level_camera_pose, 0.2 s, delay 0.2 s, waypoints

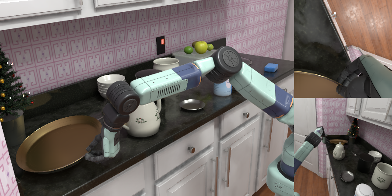R -205 507 820, -84 46 28, 42 88 -20, 0, tips 14 38 124, 22 54 125, 4 53 125, -12 47 120, -28 50 110. Camera 583, -2 38 93, 100 5 0
R449627455416546528542588480000t500500500i500500500m500500500r500500500l500500500

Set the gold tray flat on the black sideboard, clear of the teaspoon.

R449627454415545526542589481001t499533483i498481491m501492496r501498499
